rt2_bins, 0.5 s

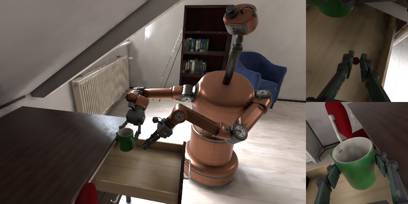R 731 -534 182, 93 -8 -35, -8 -100 0, 76. L 638 -452 89, 12 -65 -75, -98 -17 0, 18. Camera 1453 -246 742, -89 -18 -42, -20 98 1

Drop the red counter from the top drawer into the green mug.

0 128 128 128 128 128 128 130 156 143 218 86 119 133 231
